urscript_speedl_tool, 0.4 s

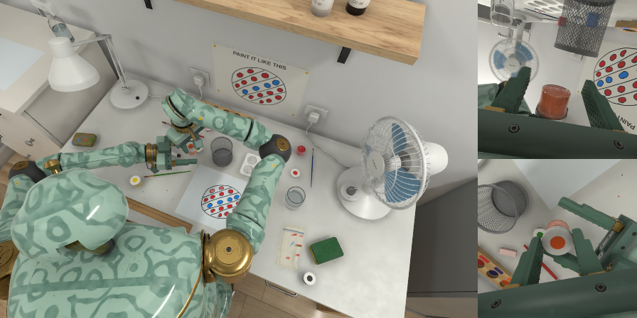R -152 772 446, 0 100 0, -70 0 -72, 37. L -151 817 446, 97 18 14, -15 0 99, 64. Base. Camera 1700, 1 89 46, 100 -1 0

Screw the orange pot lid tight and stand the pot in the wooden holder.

speedl(in_tool([0.000, 0.000, 0.000, 0.00, 0.00, 0.00]), a=5) # right
rq_move(193) # right
speedl(in_tool([0.000, 0.000, 0.000, 0.00, 0.00, 0.00]), a=5) # left
rq_move(106) # left
set_base([0.059, 0.046, 0.471])
